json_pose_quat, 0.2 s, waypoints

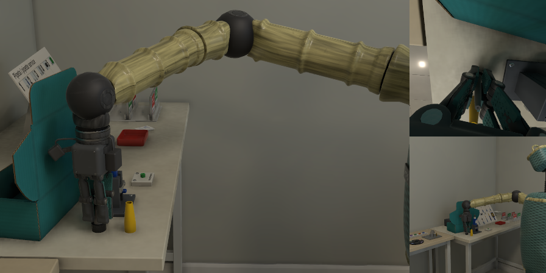R 783 73 40, 0 0 -100, -6 -100 0, 9. Camera 436 925 485, 15 -94 -31, -99 -16 1
{"arm": {"position": [0.783, 0.073, 0.040], "rotation": [0.000, 1.000, -0.028, 0.001], "gripper": 0.009}}

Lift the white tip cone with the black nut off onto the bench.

{"arm": {"rotation": [0.001, 1.000, -0.027, 0.001], "gripper": 0.036}}
